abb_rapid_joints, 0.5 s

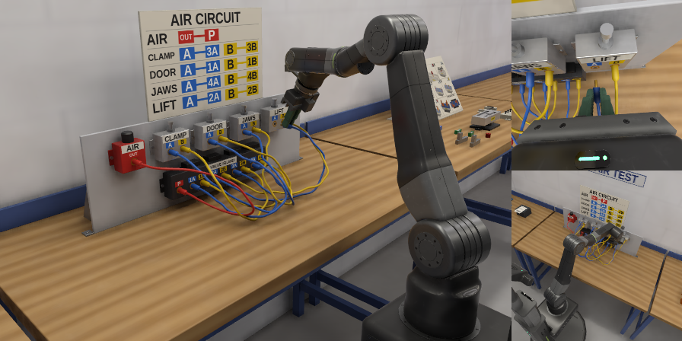R joints 10 33 61 9 57 -19, 702 -154 189, 50 5 -87, 10 -100 0, 12. Torso joints 353. Base. Camera -362 846 555, 73 -59 -34, -64 -77 -1
MoveAbsJ [10.5,33.4,60.8,9.3,57.0,-19.3], vmax, fine, tool0;
g_MoveTo 11.7;
Set_torso [353.3];
Set_base [0.0,0.0,0.0];

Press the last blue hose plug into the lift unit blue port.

MoveAbsJ [10.0,35.3,58.6,9.0,57.1,-18.6], vmax, fine, tool0;
g_MoveTo 0.3;
